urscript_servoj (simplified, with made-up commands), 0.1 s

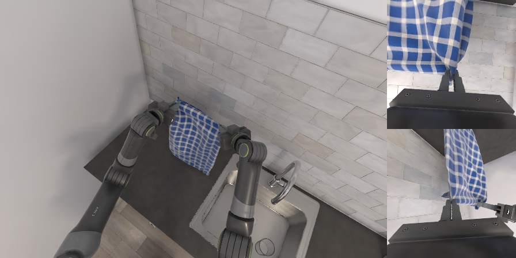R joints 98 2 32 46 -74 -26, 770 101 612, 47 68 -56, -82 57 0, 2. L joints 66 33 86 22 -82 13, 762 331 607, 93 3 -36, -4 100 0, 9. Torso joints 760. Camera 313 -25 1267, 49 28 -83, 56 -83 6
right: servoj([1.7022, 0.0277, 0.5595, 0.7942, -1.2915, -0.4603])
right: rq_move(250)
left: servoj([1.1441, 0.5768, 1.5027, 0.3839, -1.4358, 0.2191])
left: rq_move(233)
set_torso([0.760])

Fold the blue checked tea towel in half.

right: servoj([1.5997, 0.0104, 0.7596, 0.7533, -1.3717, -0.4000])
right: rq_move(255)
left: servoj([1.0962, 0.5929, 1.5775, 0.3995, -1.4703, 0.2424])
left: rq_move(243)
